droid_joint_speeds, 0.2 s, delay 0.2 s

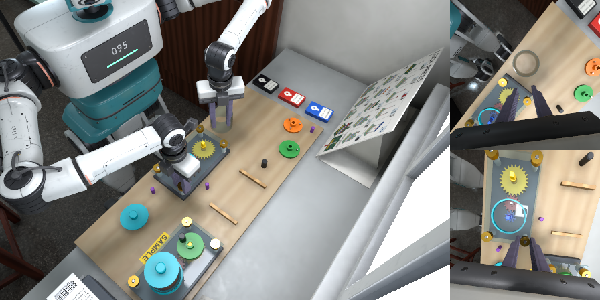R joints 88 27 -91 104 -92 88 163, 423 -77 73, 0 0 -100, 100 7 0, 26. L joints 111 41 -110 122 -79 77 -140, 366 149 114, 0 0 -100, 60 80 0, 36. Torso joints 307. Base. Camera 820 -324 909, -38 42 -82, 73 68 0

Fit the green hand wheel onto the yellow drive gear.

[0.00, 0.00, 0.00, 0.00, 0.00, 0.00, 0.00, 0.90, -0.08, 0.05, -0.05, -0.54, -0.02, 0.06, 0.13, 0.72, -0.002, 0.000, 0.000, 0.00]
